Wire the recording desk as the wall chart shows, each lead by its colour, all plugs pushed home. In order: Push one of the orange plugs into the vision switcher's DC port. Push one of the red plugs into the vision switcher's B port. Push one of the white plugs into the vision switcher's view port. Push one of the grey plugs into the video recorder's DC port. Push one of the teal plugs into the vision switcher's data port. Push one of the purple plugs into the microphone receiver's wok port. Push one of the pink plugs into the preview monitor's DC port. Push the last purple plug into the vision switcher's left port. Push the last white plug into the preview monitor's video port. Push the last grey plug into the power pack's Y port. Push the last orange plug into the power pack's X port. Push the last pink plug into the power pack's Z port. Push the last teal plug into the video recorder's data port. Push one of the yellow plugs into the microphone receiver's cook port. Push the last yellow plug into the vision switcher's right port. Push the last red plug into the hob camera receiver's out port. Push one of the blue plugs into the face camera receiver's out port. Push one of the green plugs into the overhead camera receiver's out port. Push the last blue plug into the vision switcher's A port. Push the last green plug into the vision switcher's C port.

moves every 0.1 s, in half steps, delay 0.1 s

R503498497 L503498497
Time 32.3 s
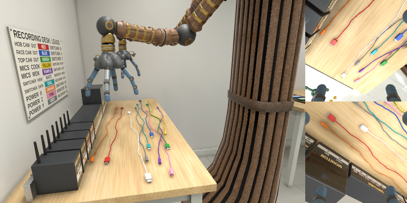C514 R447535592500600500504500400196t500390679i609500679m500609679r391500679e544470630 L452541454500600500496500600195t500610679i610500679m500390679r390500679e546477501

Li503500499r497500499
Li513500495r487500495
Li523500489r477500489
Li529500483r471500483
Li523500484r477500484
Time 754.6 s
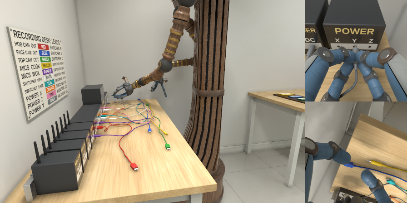C514 R498590696458591503475491403033t500474662i646500658m500526663r354500657e630506691 L411590660409540488462434565009t500512677i512500675m503484679r485503678e523519586

L482518495
L492508497
hold
hold
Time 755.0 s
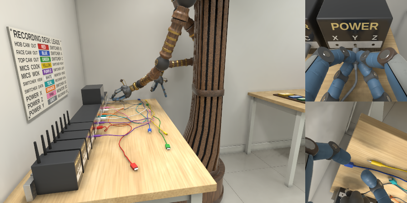C514 R498590696458591503475491403033t500474662i646500658m500526663r354500657e630506691 L407596659410542487461436566009t500512677i512500675m503484679r485503678e518517590

hold
L496502496502500498500
L490506495502500496500
L486506495502500494500
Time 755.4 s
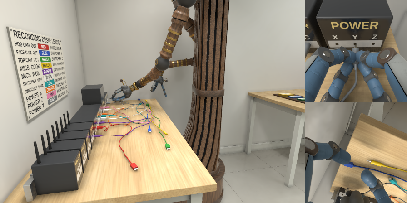C514 R498590696458591503475491403033t500474662i646500658m500526663r354500657e630506691 L407596659411543487460436566009t500512677i512500675m503484679r485503678e518517590

L490506495502500494500
L494502496
hold
hold
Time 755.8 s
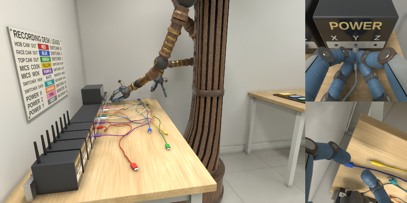C514 R498590696458591503475491403033t500474662i646500658m500526663r354500657e630506691 L404598659412546488458437565009t500512677i512500675m503484679r485503678e516516590

hold
L500500498
L498504498
L496506498
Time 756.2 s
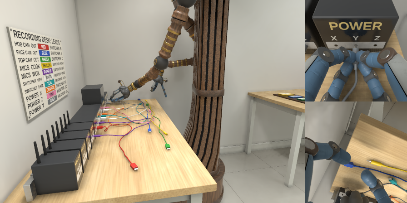C514 R498590696458591503475491403033t500474662i646500658m500526663r354500657e630506691 L404598659412546488458437565009t500512677i512500675m503484679r485503678e516516591

L496506496500498498500
L496502498
L498500498500500500500
L500498498
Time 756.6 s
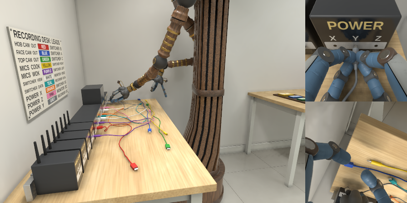C514 R498590696458591503475491403033t500474662i646500658m500526663r354500657e630506691 L403600659413547487457438565008t500512677i512500675m503484679r485503678e515514593

L498496496
hold
hold
L496498498t500491495i489500494m497519490r516497491
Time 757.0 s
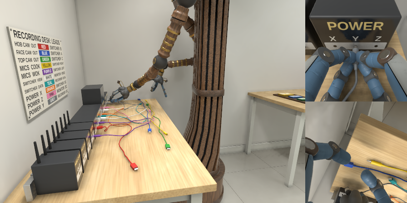C514 R498590696458591503475491403033t500474662i646500658m500526663r354500657e630506691 L403599659413547487457437565008t500512677i512500675m503484679r485503678e515514592

L492498497t500487493i485500491m497523486r521497487
L490498497t500487492i484500490m498524485r522497486
L490498497
L488498495
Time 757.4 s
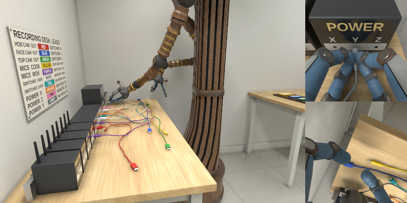C514 R498590696458591503475491403033t500474662i646500658m500526663r354500657e630506691 L402599659412547487457438565007t500510677i511500675m502484679r485502678e514514593

L484498495
L482500495
L480500495
hold
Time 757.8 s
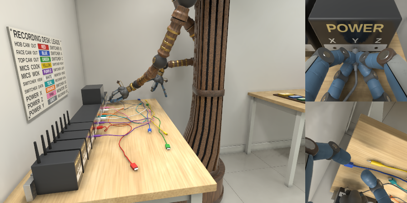C514 R498590696458591503475491403033t500474662i646500658m500526663r354500657e630506691 L402599658412547487457438565007t500510676i511499675m502484679r485502678e513513593

hold
hold
L494496496t500486491i482501488m498528482r525498484
L504494498i481501488r526498483
L504496498m497528482
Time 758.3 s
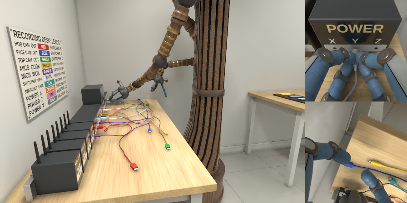C514 R498590696458591503475491403033t500474662i646500658m500526663r354500657e630506691 L402599658413547487457437565007t500510676i511499675m503484679r485502678e514514593

hold
L498496496
L494496496
L490496497
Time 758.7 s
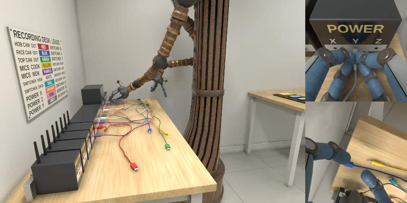C514 R498590696458591503475491403033t500474662i646500658m500526663r354500657e630506691 L402599658413547487457438565006t500510676i511500675m503484679r486502678e514514592

L486498497
L482498495
L480496495
L480498495
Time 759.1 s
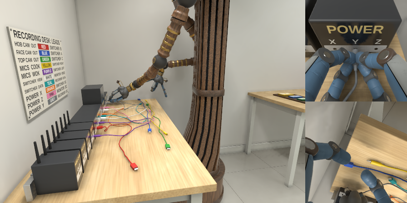C514 R498590696458591503475491403033t500474662i646500658m500526663r354500657e630506691 L401599658413547487457438565006t500510676i511499675m502484679r485502678e513513593

hold
hold
L498498496t500488492i484501490m497526484r523498486
L506498498t500491494i488501492m497522487r519498489
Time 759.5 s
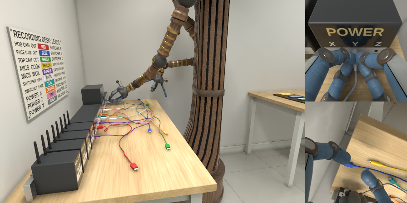C514 R498590696458591503475491403033t500474662i646500658m500526663r354500657e630506691 L401599658413547487457438565006t500510676i510499675m503484679r486502677e513513593

L506500500t500493495i491500494m497518489r516498491
Lt500493496i492500495m497517491r514497492
Lt500497498i496500498m497511494r509497495
L502498498t500506501i505500502m497501498r499497499
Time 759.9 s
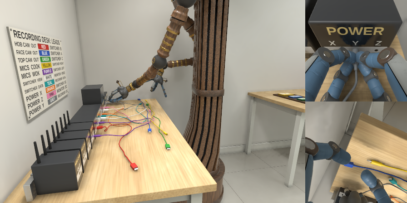C514 R498590696458591503475491403033t500474662i646500658m500526663r354500657e630506692 L401599658413547487457437565008t500511677i511500675m503484679r485503678e513514593

Lt500511502i511500504m497494500r492497501
Lt500512502i512500504m497493500r492497501
Lt500507501m497493500r492497501
Li504500501r496499501
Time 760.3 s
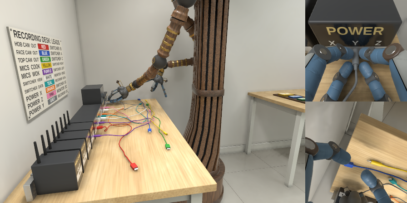C514 R498590696458591503475491403033t500474662i646500658m500526663r354500657e630506691 L401599658413547487457437565024t500522679i521500679m500479678r478500678e513514593

L504496498i501500500m500499500r499500500
L508492499
L514490499
L518488499
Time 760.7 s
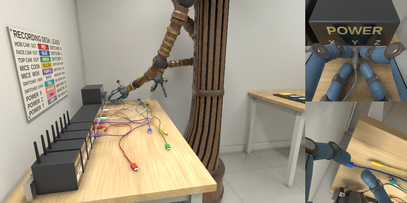C514 R498590696458591503475491403033t500474662i646500658m500526663r354500657e630506691 L402598659413547487457438565027t500523679i523500679m500476678r476500679e514514592

L522484501
L526482500
L518488501
L508496499
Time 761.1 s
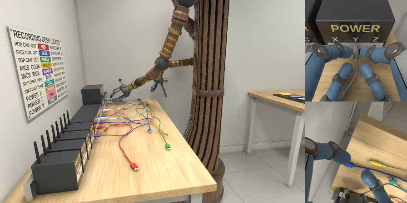C514 R498590696458591503475491403033t500474662i646500658m500526663r354500657e630506691 L407595659413547487457438565027t500523679i523500679m500477678r476500679e519517588

hold
hold
R495502492496508498500t500502500m500498500 L516486501502500496500t500503500i503500500m500497500r498500500
R489504485492516495500t500501500m500499500 L536470504501500492500
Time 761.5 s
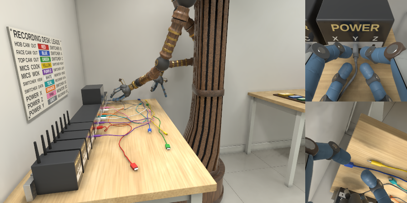C514 R498590696458591502475491404033t500474662i646500658m500526663r354500657e630506691 L407595659413547487457438565027t500523679i523500679m500476678r476500679e518517589

R482506477487522491500t500503499i497500503m500495498r503500503 L556456504503500486500
R474508470485528489500t500503500i500500499m500496500r500499500 L567444506503500482500
R468508464483530487500t500502499i499500501m500497498r501500501 L560436502505496480500
R463508458483530487500t500501501i501500499m500500501r499500499 L544432497509492479500
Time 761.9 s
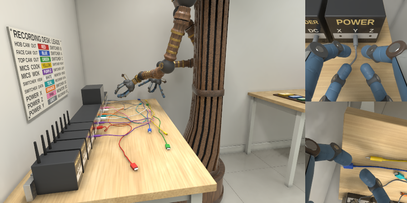C514 R493592691465594500456484411025t500477662i644500660m500522662r355500659e623512686 L419585661419558489450442564033t500526679i526500679m500474678r474500679e527522582

R455508451485530489500t500501500m500499500r499500499 L505434488517482485500
R446506442485530489500t500503499i499500500m500495498r502500501 L468438476522474493500
R439504430485528489500t500501500i502500498m500499500r499500499 L452440469524472496500
R437504422487526491500t500499501i504500496m500501501r496500496 L450440467524472496500
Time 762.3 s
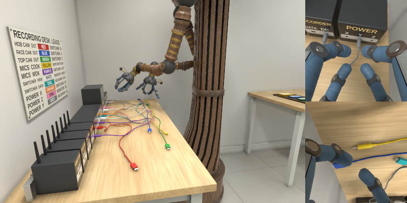C514 R481594677473596495434478428020t500480662i640500663m500519661r359500662e604521679 L417570657427567487435438545033t500526679i526500679m500474678r474500679e527522580

R440502416487522493500i503500497r497500497 L452438465526472496500
R444502414490520495500t500499501i505500496r495500496 L453436463526472498500
R448500411490520495500r497500497 L457436463526474498500
R452500409490518495500i505500496r497500497 L459436463526474496500
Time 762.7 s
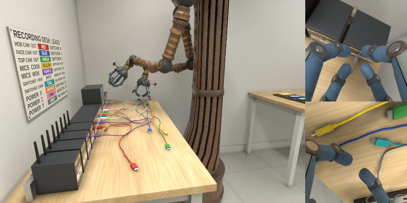C514 R469595661477597492423477441024t500478663i641500662m500521662r358500661e591525677 L408558650431571486428434521033t500526679i526500679m500474678r474500679e523521580

R454500409492518497500i504500496r496500496 L459436459526474496500
R456500407492520495500i502500498 L459436459526474498500
R457500405492522495500r495500496 L463436456526476498500
R457500405491524493500r495500496 L465436452528476498500
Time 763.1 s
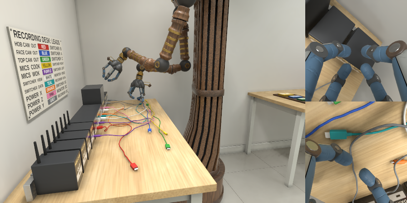C514 R459596641479597490413477455024t500478663i645500658m500521662r358500661e576527676 L399545642435575488425434493033t500526679i526500679m500474678r474500679e517519580

R460498411491526491500r496500496 L469434452528476498500
R462498418493530490500r499500499 L471434452528476500500
R465500434497532490500r498500498 L470436448526476500500
R469500450499532488500 L472438446526476500500
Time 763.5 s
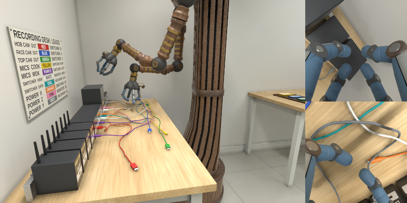C514 R449596621485598491404483480024t500478663i646500658m500521662r356500660e554527673 L391529630438578493429440463033t500526679i526500679m500474678r474500679e512517579

R470500468499532488500 L476436445528476500500
R471500482499532488500 L478438441528476500500
R472500496501534488500 L480440439528476500500
R472498506503534490500 L482444437528476502500
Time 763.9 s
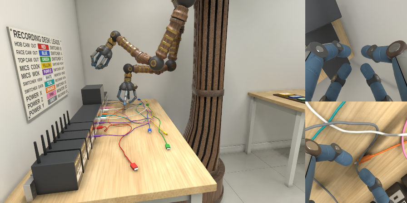C514 R442597616492600495400492505024t500478663i646500658m500521662r356500660e539525671 L385516618439579499438451439033t500526679i526500679m500474678r474500679e507515577

R475498514505532490500 L486446435528476504500
R477498518505530490500 L487448433526476504500e490496495
R481498517505524492500 L489454427526476504500
R487498513504518494500 L491460426526476504500
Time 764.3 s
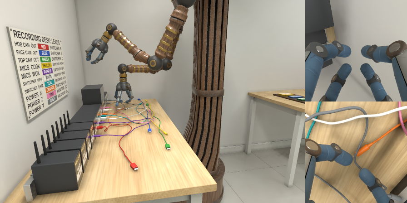C514 R437597619498600499403498526024t500478663i646500658m500521662r356500660e532523670 L382506605436577504450463422033t500526679i526500679m500474678r474500679e506515575

R497498508 L495466420524474504500
L496474418524474504500
L498486414522472505500
R502498500 L502494412520470507500
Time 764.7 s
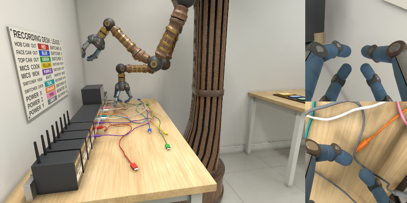C514 R436597621501600500405500531024t500478663i646500658m500521662r356500660e529522669 L380500587433574506468479408033t500526679i526500679m500474678r474500679e506515571

L506508409520470507500
L508522405518470505500
L512536407514468503500
L516546413512470503500
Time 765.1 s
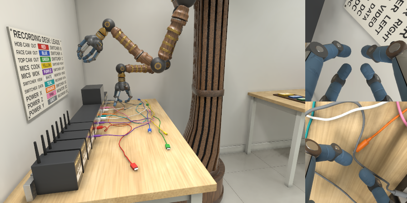C514 R436597621500600500405500531024t500478663i646500658m500521662r356500660e529522669 L381505564430571500494493400033t500526679i526500679m500474678r474500679e513519565

L523556418510472503500
L529564424508472503500
L536570433508474501500
L540574441508476499500
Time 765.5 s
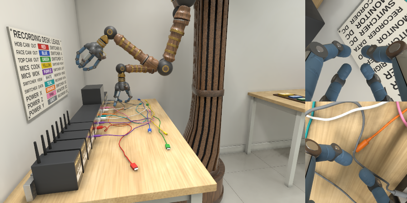C514 R436597621500600500405500531024t500478663i646500658m500521662r356500660e529522669 L386517548429570492512500401033t500526679i526500679m500474678r474500679e522523562

L545576449508478497500
L551578456510480497500
L558580462512480495500
L562580470512480495500
